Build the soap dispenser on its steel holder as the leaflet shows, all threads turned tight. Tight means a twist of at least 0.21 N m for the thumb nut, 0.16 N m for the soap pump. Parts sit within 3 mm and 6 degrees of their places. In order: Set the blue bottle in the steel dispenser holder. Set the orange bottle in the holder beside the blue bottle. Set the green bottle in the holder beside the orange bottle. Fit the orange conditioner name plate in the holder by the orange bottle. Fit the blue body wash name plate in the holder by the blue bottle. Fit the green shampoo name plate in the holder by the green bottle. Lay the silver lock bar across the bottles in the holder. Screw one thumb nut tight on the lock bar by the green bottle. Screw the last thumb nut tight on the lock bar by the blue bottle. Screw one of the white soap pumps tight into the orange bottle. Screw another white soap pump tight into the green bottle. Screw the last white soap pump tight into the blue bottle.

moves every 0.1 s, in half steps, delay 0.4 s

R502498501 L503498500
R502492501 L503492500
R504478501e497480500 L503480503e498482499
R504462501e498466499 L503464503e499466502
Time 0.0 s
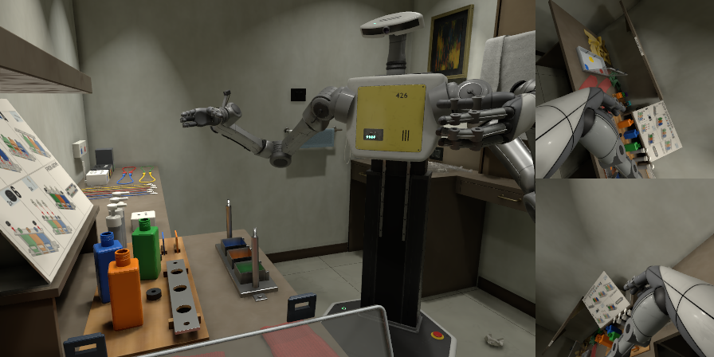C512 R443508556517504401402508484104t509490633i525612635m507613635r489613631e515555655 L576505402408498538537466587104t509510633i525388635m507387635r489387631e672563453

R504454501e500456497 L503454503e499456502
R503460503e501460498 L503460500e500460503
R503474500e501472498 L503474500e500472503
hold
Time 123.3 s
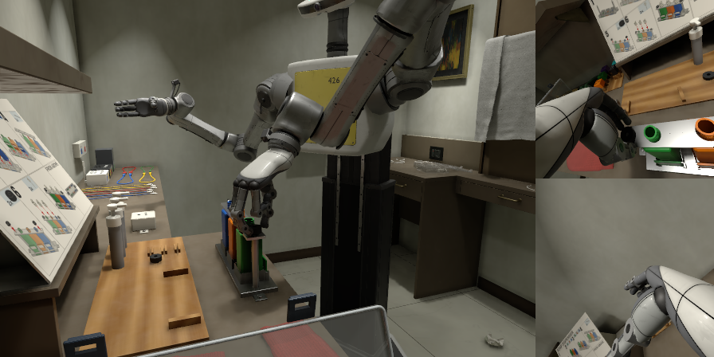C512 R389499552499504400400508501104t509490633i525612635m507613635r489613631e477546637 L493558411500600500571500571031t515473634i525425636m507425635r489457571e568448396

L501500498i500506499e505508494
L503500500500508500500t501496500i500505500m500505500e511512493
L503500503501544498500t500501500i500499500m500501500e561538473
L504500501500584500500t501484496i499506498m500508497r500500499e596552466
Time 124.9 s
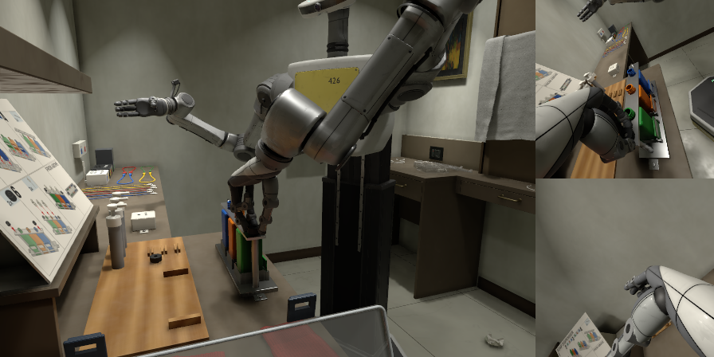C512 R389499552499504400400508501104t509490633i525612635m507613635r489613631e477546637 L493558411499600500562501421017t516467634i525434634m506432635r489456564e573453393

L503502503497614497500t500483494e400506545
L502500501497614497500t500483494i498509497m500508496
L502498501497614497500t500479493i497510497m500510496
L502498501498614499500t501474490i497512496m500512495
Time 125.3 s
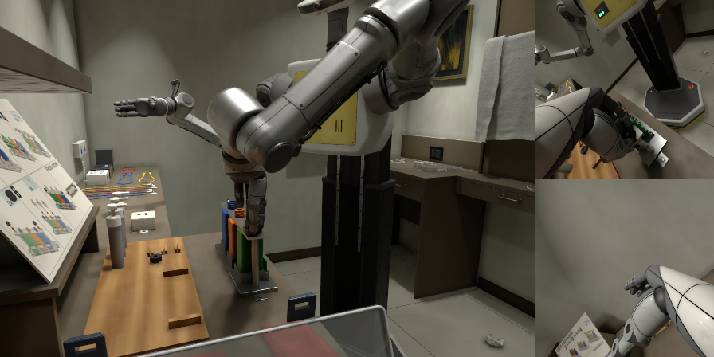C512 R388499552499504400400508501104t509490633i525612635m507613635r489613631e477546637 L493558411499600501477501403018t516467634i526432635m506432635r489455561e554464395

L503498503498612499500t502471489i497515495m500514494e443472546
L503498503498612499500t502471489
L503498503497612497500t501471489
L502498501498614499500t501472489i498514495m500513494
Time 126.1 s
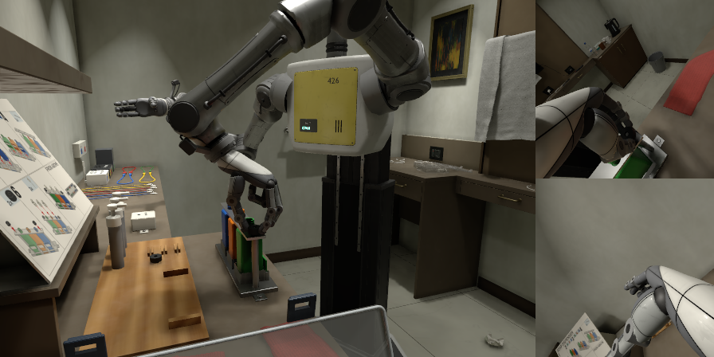C512 R388499553499504400400508501104t509490633i525612635m507613635r489613631e477546637 L492558411500600501401500515017t516466633i526433635m506432635r489453560e533457409

L502498501498566499500t500479492
L502498501498524499500t500479493m500510496
Lt500477492i498512496m500511495
Lt500476491i498513495m500512494
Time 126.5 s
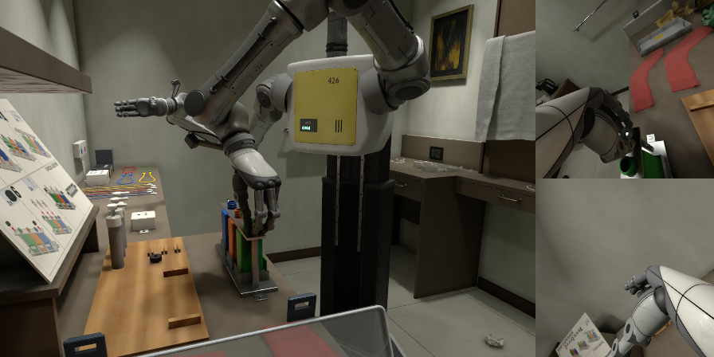C512 R388499553499504400400508501104t509490633i525612635m507613635r489613631e477546637 L492558411500600501451499587018t516466633i526433635m507432635r489453560e535444414

L503498500499502502500t501471488i497516494m500515493
L503498500499518502500t503462482i496520492m499519490
L502498501500534500500t503460481i496521492m499520490
L502498501500542500500t503460481
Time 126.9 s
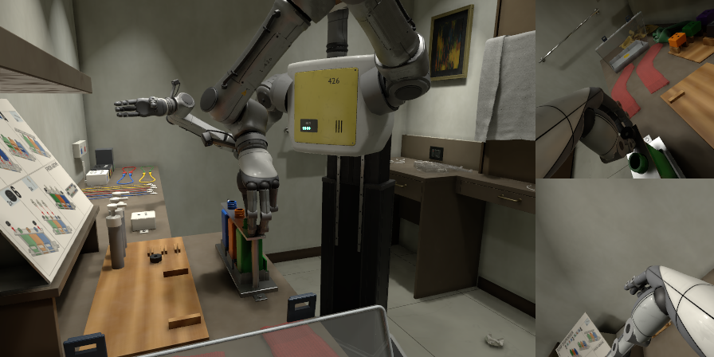C512 R388499552499504400400508501104t509490633i525612635m507613635r489613631e477546637 L492558411501600500470500595018t516466633i526433635m507432635r489453560e535443414

L503498500502544501500t503461481
L503498500502546501500t503463482i496520492
L502498501500546500500t502465484i496519492m499518491
L502498501500544500500t502467486i496517493m499517492
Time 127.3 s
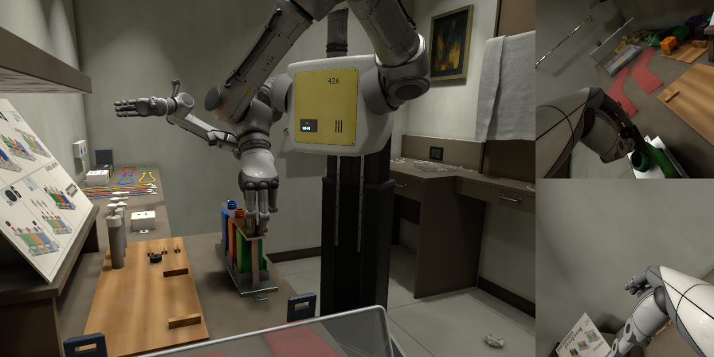C512 R388499553499504400400508501104t509490633i525612635m507613635r489613631e477546637 L492558411500600500485500599017t516465633i526433635m507432635r489453560e537441414

L502498501500542500500t501469486m499516492
L502498501500528500500t501470488i497516494e508490499
Lt501470488
Lt501470488
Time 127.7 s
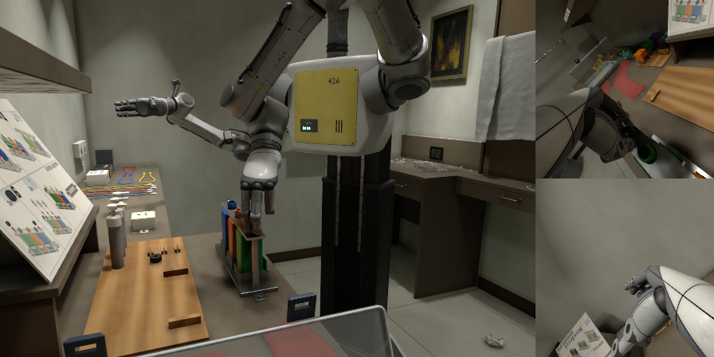C512 R389499552499504400400508501104t509490633i525612635m507613635r489613631e477546637 L492558411500600500518500598017t516466633i526433635m507432635r489453560e542438412

Lt501470488
L502498501499502502500t501470488
L502498501499518502500t501470487e516504487
L502498501500534500500t501469487i497517493e538512470
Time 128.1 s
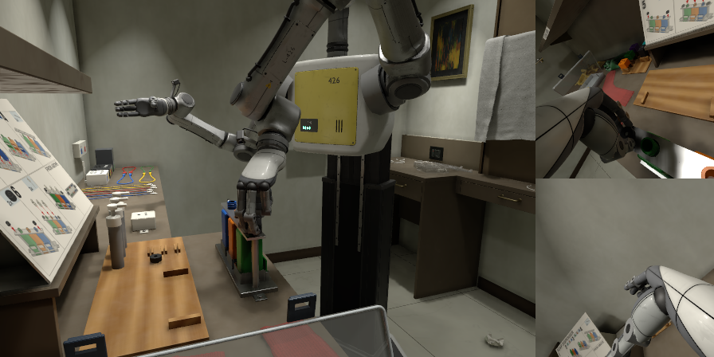C512 R389499552499504400400508501104t509490633i525612635m507613635r489613631e477546637 L492558411500600500533500594017t516466633i526433635m506432635r489453560e543437412

L503498500500544500500t501469487
L503498500502544501500t501468486i497518493m500517492
L502498501500544500500t501467485
L502498501500546500500t501466485i496518493m500517492
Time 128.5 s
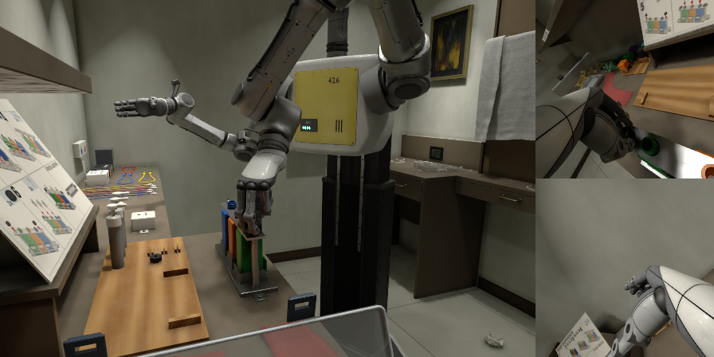C512 R388499553499504400400508501104t509490633i525612635m507613635r489613631e477546637 L492558411500600500538500593017t516466633i526433635m506432635r489453560e545437411

L502498501500546500500t501467485e545508475
L502498501502542501500t501467485
L503498500500528503500t500467486
Lt500466485
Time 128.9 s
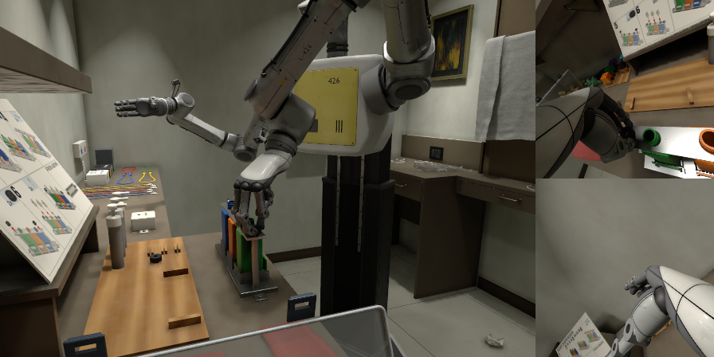C512 R389499553499504400400508501104t509490633i525612635m507613635r489613631e477546637 L493558411501600500567500574016t516466633i526433635m505432635r489453560e554437406

Lt500466485
Lt500467486
L502498501500504500500t500467486e507502495
L502498501500518500500t499467486e522510487
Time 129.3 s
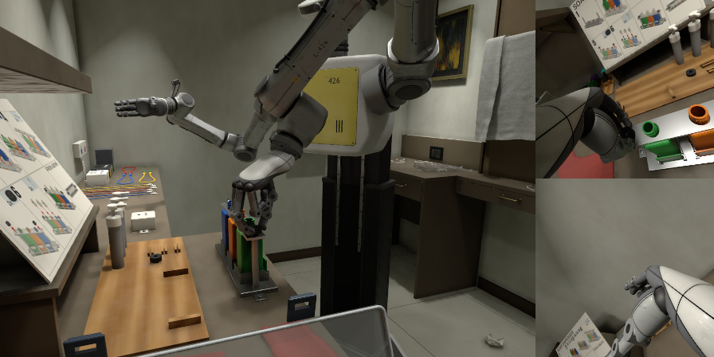C512 R389499552499504400400508501104t509490633i525612635m507613635r489613631e477546637 L493558411500600500582500557017t516466633i525433635m505433635r489453560e560438403

L502498501500534500500t499468486e531506484
L503498500500544500500t499468486
L502498501502548501500t499468486e518496497
L502498501502548501500t499468486
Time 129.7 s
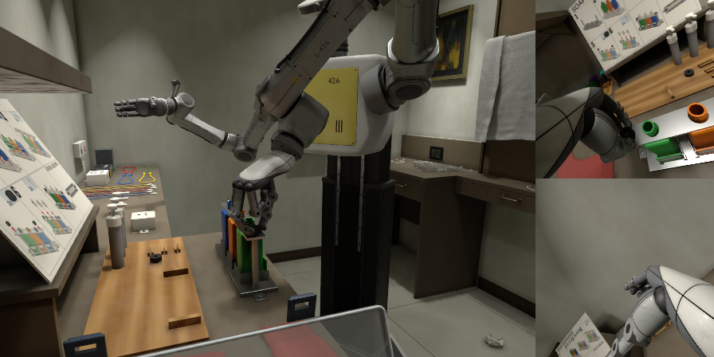C512 R388499553499504400400508501104t509490633i525612635m507613635r489613631e477546637 L493558411500600500583500555017t516466633i524433635m505433635r489453560e561439402

L502498501502546501500t498467486
L502498501500546500500t498467486m502516492
L503498503500544500500t498467486
L502498504500530500500t498467485
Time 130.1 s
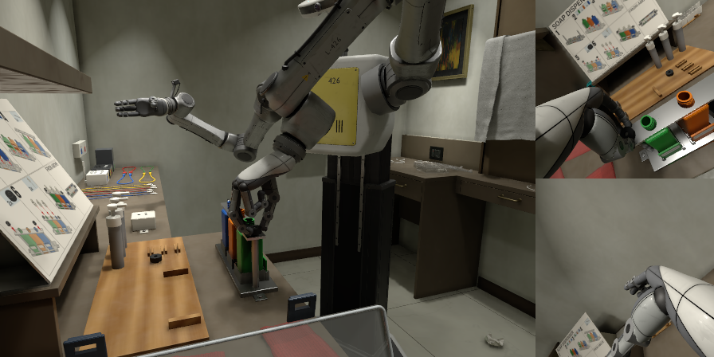C512 R389499552499504400400508501104t509490633i525612635m507613635r489613631e477546637 L493558411500600500595500531017t516466633i524433635m504433635r489453560e566439401

L503498500500514500500t498467485m500516492
Lt498467486i499517494m499516493
Lt497467486
Lt497474490i499513495m500512494
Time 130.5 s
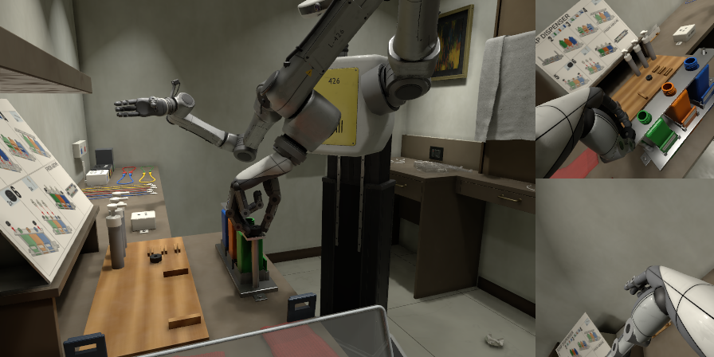C512 R388499552499504400400508501104t509490633i525612635m507613635r489613631e477546637 L493558411500600500600500500017t516466633i524433635m506432635r489453560e562435404

Lt499491498i499504499m501504499
Lt500501500i499499500m501500500
Lm500499500
Li500499500
Lt500500499m500499500
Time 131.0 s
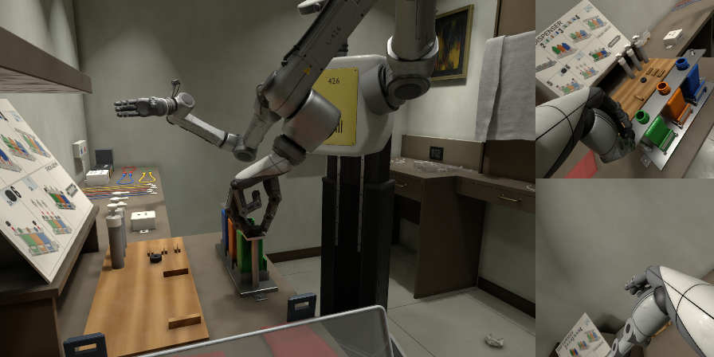C512 R388499553499504400400508501104t509490633i525612635m507613635r489613631e477546637 L493558412500600500600500495018t516467633i525433635m507432635r489453560e561434405

Lt500502500i500497500m500498500
Lt499505500i500494500m500495500r500501503
Li501493500r500501505
Li501497500m500498500r500501506
Lt500500501r500501506
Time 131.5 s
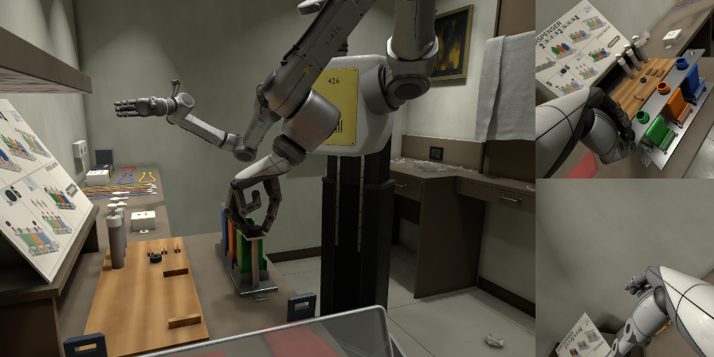C512 R388499553499504400400508501104t509490633i525612635m507613635r489613631e477546637 L493558411500600500600500494023t515470633i524431635m507429635r489453560e561434405

Lr500501505
Lt500499500r500502504
hold
hold
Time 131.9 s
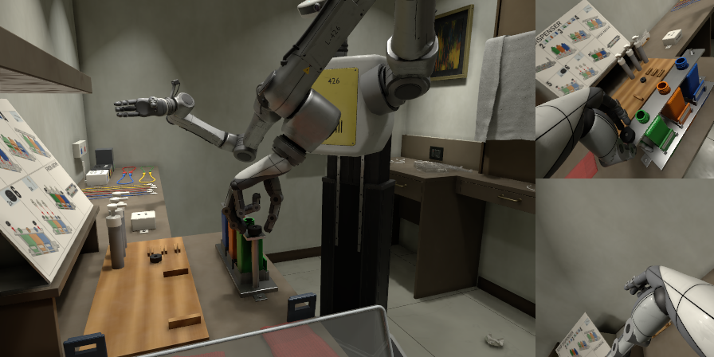C512 R388499553499504400400508501104t509490633i525612635m507613635r489613631e477546637 L493558411500600500600500494033t515474634i525425635m507425635r489455567e561434405

L502476501t499504500i501497500m500496500
L502458501500492500500t499505500i501495500m500495500
L500464503499456502500
L503486503500414500500
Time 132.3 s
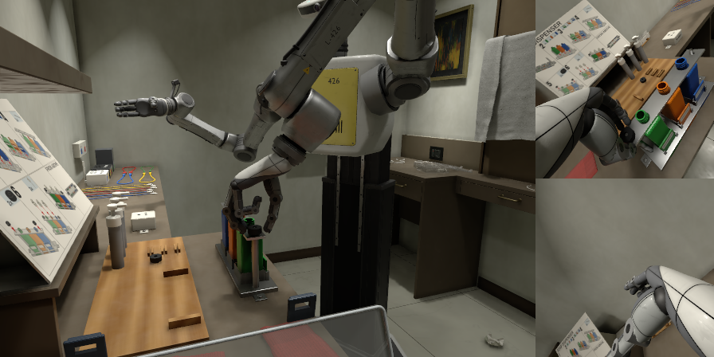C512 R388499553499504400400508501104t509490633i525612635m507613635r489613631e477546637 L493558411500600500600500494031t515473634i525425635m507426635r489457571e561434405

L507498498501394498500e527552458
L507500495500388500500e476542482
L500500500499388502500e436528504
L499500504497390500500
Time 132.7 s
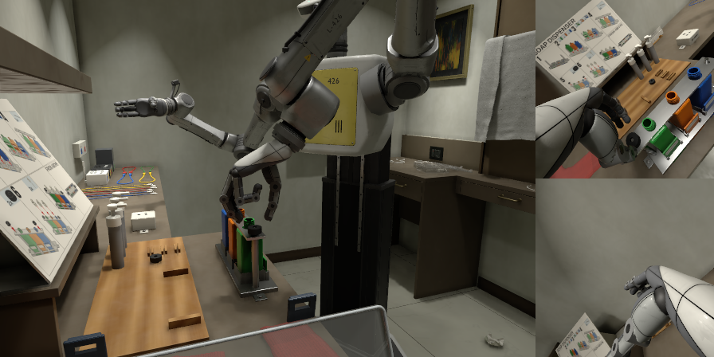C512 R388499553499504400400508501104t509490633i525612635m507613635r489613631e477546637 L492552412500600500597500524041t514478634i526420635m507421635r489457571e566433404

L500498503498390499500
L502500501498388499500e416524526
L503500500500388500500
L503500500500388500500
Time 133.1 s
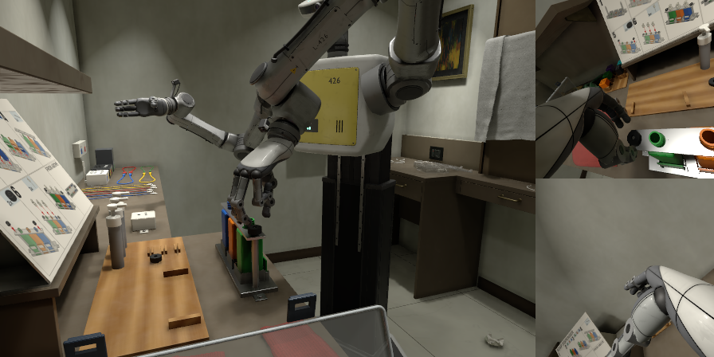C512 R388499552499504400400508501104t509490633i525612635m507613635r489613631e477546637 L493552411500600501551500586041t514478634i526420635m507421635r489457571e558439403

L502500501498388499500e443542515
L502502501500388497500
L500502500500388500500
L501500498500388500500
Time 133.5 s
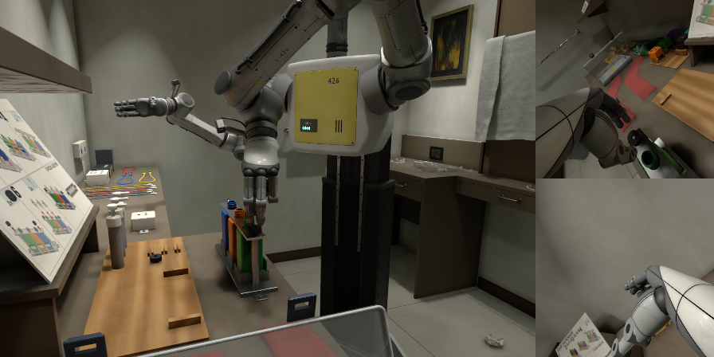C512 R388499552499504400400508501104t509490633i525612635m507613635r489613631e477546637 L493552411499600500474500596041t514478634i526420635m507421635r489457571e544445407

L503500500500388500500e488548490
L502500501502390501500
L500500500502390501500
L501502498502388501500
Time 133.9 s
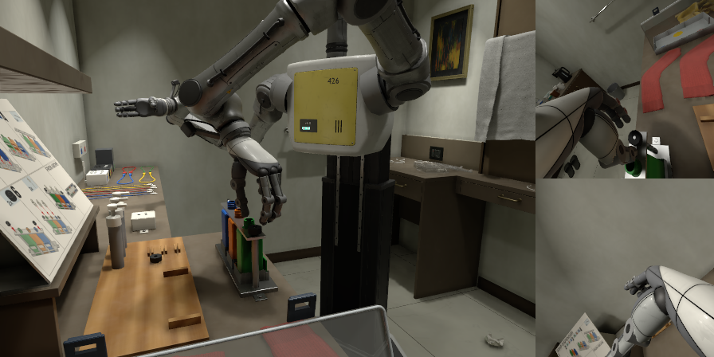C512 R388499553499504400400508501104t509490633i525612635m507613635r489613631e477546637 L493552411500600499412500548041t514478634i526420635m507421635r489457571e538455407

L503502497499388502500e537534468
L504500498499388502500
L503500500500390503500
L503500500502388501500
